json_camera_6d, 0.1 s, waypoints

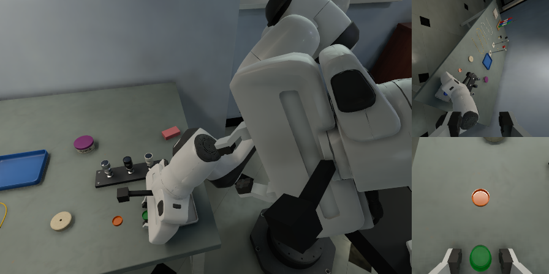R -159 205 624, -59 66 48, -22 -69 69, 45. L 37 35 270, -84 26 48, -43 -86 -28, 45. Camera 606, 3 -71 -71
{"right": {"position": [-0.159, 0.205, 0.624], "rotation": [-0.781, -0.297, -0.550, -0.219, -0.694, 0.686], "gripper": 0.045}, "left": {"position": [0.037, 0.035, 0.270], "rotation": [-0.343, 0.444, -0.828, -0.427, -0.859, -0.284], "gripper": 0.045}}

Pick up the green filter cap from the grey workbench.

{"right": {"position": [-0.159, 0.205, 0.624], "rotation": [-0.782, -0.290, -0.552, -0.226, -0.693, 0.685], "gripper": 0.005}, "left": {"position": [0.037, 0.035, 0.270], "rotation": [-0.343, 0.444, -0.828, -0.426, -0.859, -0.284], "gripper": 0.045}}
